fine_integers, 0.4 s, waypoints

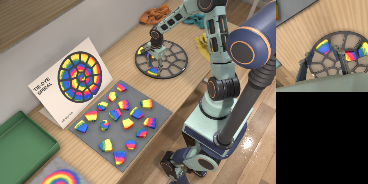R 468 -133 60, 0 1 -100, 98 -20 0, 70. Base. Camera -95 760 1224, 36 -47 -80, -79 -61 0
46771,-13333,6035,-24314,-19800,-124,6954,0,0,0

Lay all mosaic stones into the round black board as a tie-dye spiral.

44727,-816,7903,-28102,-13931,-73,7243,-21,4,0
